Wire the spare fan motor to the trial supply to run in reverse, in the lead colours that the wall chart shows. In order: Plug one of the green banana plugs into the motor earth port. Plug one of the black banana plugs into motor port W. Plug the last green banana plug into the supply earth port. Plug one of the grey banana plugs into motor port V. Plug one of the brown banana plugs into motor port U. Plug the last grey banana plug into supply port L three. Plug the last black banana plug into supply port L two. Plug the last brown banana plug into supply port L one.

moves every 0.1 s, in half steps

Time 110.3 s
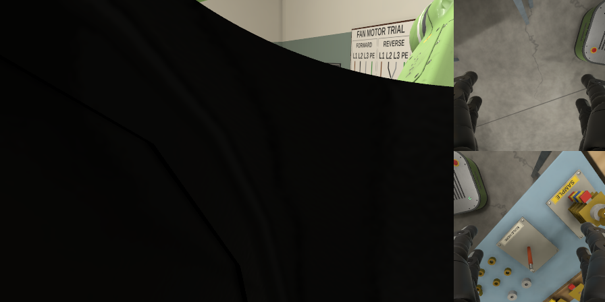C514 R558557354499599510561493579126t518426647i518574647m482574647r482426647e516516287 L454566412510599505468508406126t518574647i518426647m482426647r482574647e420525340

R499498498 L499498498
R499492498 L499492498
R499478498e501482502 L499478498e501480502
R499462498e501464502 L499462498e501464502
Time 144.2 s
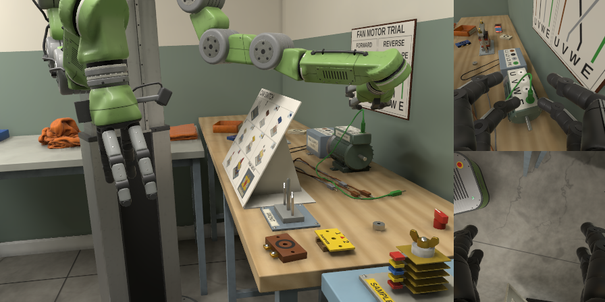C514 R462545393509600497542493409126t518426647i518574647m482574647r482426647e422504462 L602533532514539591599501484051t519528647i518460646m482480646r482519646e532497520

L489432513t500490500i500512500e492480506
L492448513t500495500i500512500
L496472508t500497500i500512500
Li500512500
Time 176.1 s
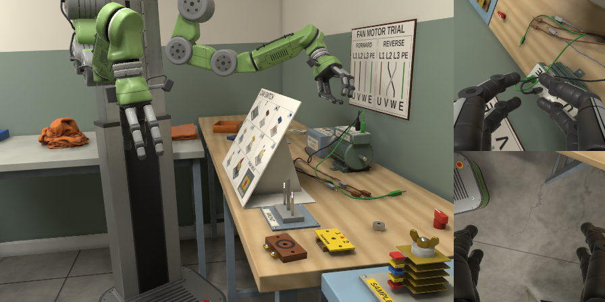C514 R454545454509600497542493410126t518426647i518574647m482574647r482426647e415504522 L592534557528576442443562554022t519519647i518481647m482481647r482518647e501505612

L495490486541522475500
L497490485541520475500
L495494486542520476500
L495500489541520478500
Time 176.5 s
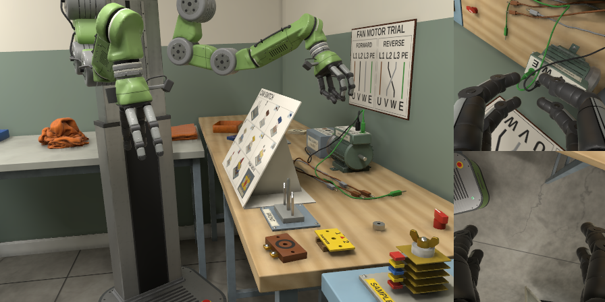C514 R454545454509600497542493410126t518426647i518574647m482574647r482426647e415504522 L591533555535585462464550579022t519519646i518481647m482481647r482518647e501504607

L497504490539520476500
L498506494535516480500
L499506498525512484500
L498506501
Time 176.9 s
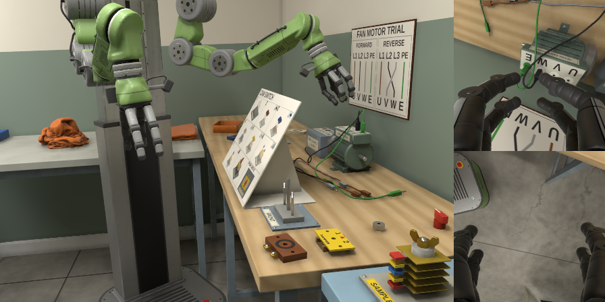C514 R454545454509600497542493410126t518426647i518574647m482574647r482426647e415504522 L592534554543587476478536591022t519519646i518481647m482481647r482518647e500505604

L498504501503502498500
hold
hold
L497498502500500500500 B502499500
B509495500
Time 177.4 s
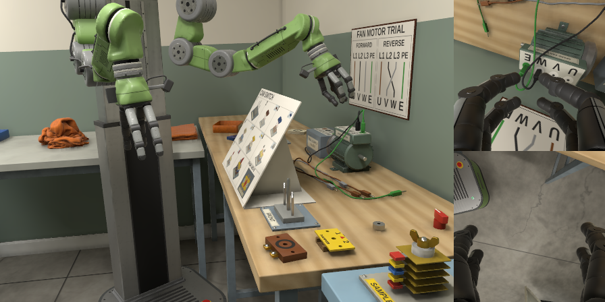C514 R454545454509600497542493410126t518426647i518574647m482574647r482426647e415504522 L592535554544587477479535592022t519519646i518481647m482481647r482518647e500506603

B518490500
B528485500
B537480500
B544476500
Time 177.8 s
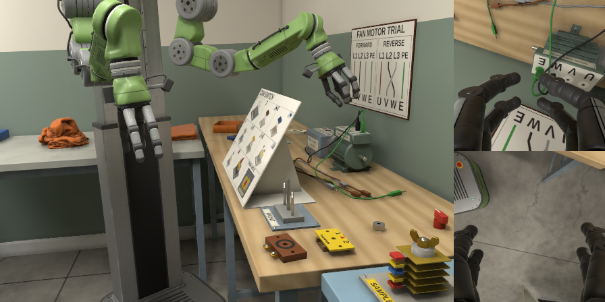C514 R456544443510599496542492410126t518426647i518574647m482574647r482426647e417504510 L593534543544587477480535591022t519519646i518481647m482481647r482518647e502506591

B549474500
B551473500
L500498503 B551472500
B549473500
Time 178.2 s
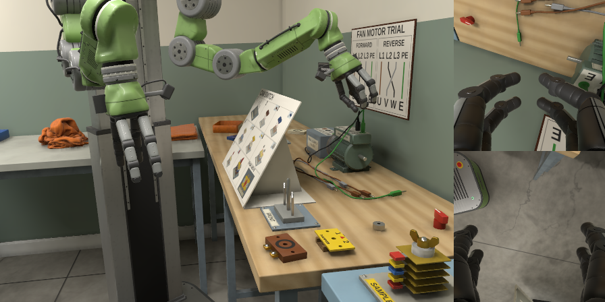C514 R460546417509600497542493410126t518426647i518574647m482574647r482426647e420504486 L597535517544587477479534592022t519519646i518481647m482481647r482518647e505506567

B546475500
B541478500
B534482500
B525486501
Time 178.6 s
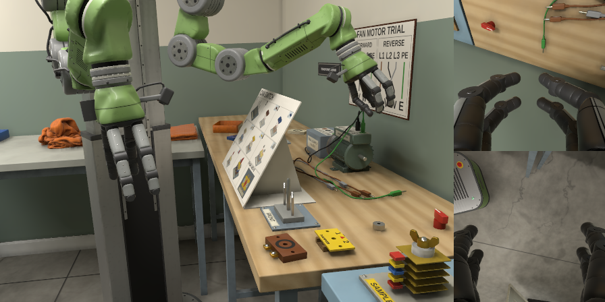C514 R462546397509600497542493410126t518426647i518574647m482574647r482426647e423504466 L599535497544587477479534592022t519519646i518481647m482481647r482518647e508506548

B516491500
hold
hold
hold
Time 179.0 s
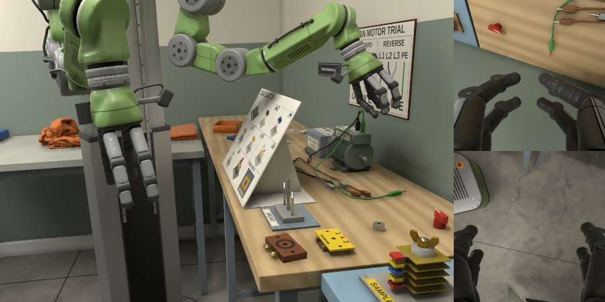C514 R462545393510599497542493410126t518426647i518574647m482574647r482426647e423504462 L600535493544587477479534592022t519519646i518481647m482481647r482518647e508506543

hold
hold
hold
hold
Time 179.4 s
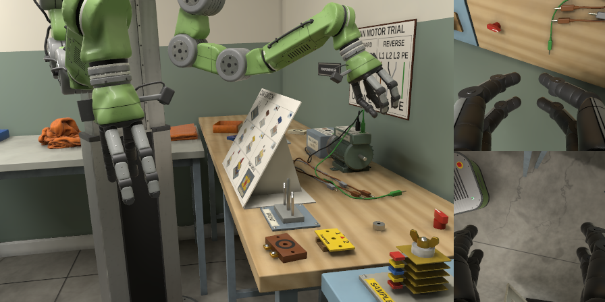C514 R463545394509599497542493410126t518426647i518574647m482574647r482426647e423504461 L600535494544587477479535592022t519519646i518481647m482481647r482518647e509506543

hold
hold
hold
L500502503
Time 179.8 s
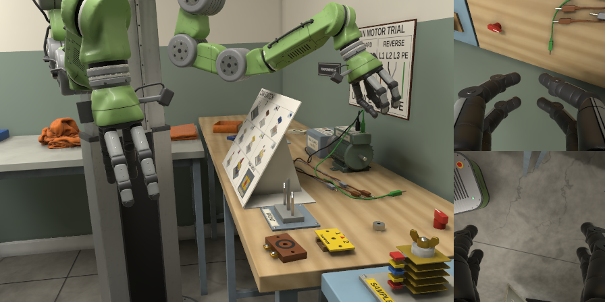C514 R463545393509599497542493410126t518426647i518574647m482574647r482426647e423504462 L600535493544587477480535592022t519519646i518481647m482481647r482518647e509506543

L505524496504500505500
L513552491507500512500
L521586487513500525500
L523612488520500537500
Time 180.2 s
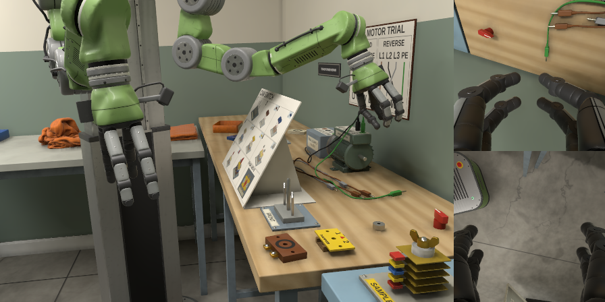C514 R463545393510599497542493410126t518426647i518574647m482574647r482426647e423504461 L602545492535592482476527593022t519519646i518481647m482481647r482518647e515505540

L522626489522500543500
L518624491521500542500
L514604495518500534500
L506576498513500525500
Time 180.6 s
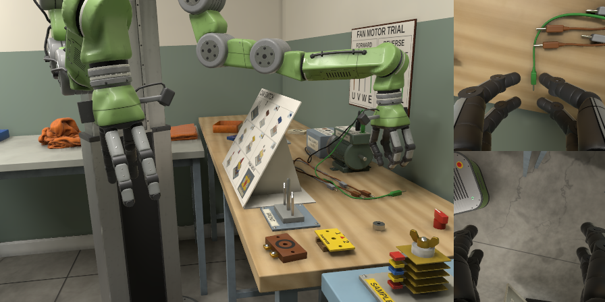C514 R463545393509600497542493410126t518426647i518574647m482574647r482426647e423504462 L606571490506600497472505596022t519519646i518481647m482481647r482518647e535499529

L498538501507500512500
L497510502502500503500
hold
hold
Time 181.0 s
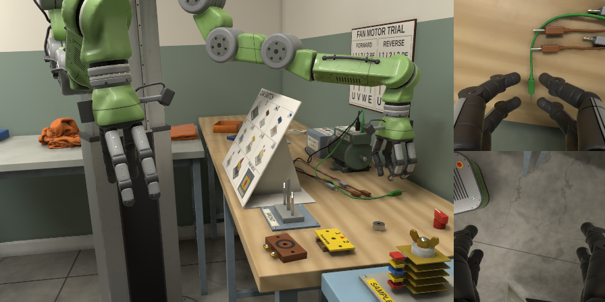C514 R463545393509599497542493410126t518426647i518574647m482574647r482426647e423504462 L606576490500600500471500596022t519519646i518481647m482481647r482518647e540497526

hold
hold
L496518501
L492538503500498500500
